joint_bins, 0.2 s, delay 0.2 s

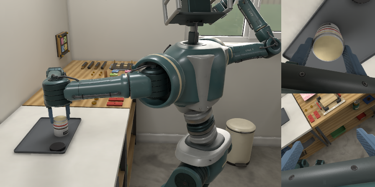R joints 87 133 -29 114 -43 93 -5, 181 -443 470, 72 19 -66, 20 -98 -6, 110. L joints 84 44 -91 84 -94 84 -166, 528 256 79, 1 0 -100, 43 90 0, 61. Torso joints 427. Base. Camera -408 942 633, 54 -76 -36, -81 -59 1

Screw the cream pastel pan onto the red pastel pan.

128 128 128 128 128 128 128 255 128 128 128 128 128 128 128 119 128 128 128 128
